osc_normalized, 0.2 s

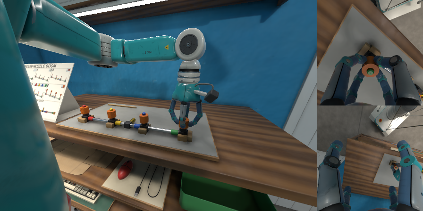R 418 -21 360, 0 0 -100, 0 100 0, 126, tips 0 -73 123, 72 0 123, 0 72 123, -72 0 123. L 408 235 74, 1 1 -100, -91 -41 -1, 24, tips 0 19 123, 18 0 123, 0 -19 123, -19 0 123. Base. Head 47 19. Camera 141 68 235, 64 69 -33, 73 -68 0

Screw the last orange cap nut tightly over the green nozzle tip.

[0.000, 0.000, 0.000, 0.000, 0.000, 0.000, -1.00, 0.000, 0.000, 0.000, 0.000, 0.000, 0.000, 0.000, 0.000, 0.000, 0.000, 0.000, 0.000, 0.006, 0.000, 0.006, -0.007, 0.016, -0.551, 0.86, 0.000, 0.000, 0.000, 0.000, 0.000, 0.000, 0.000, 0.000, 0.000, 0.000, 0.000, 0.000, 0.000, 0.000, 0.000, 0.000, 0.000]
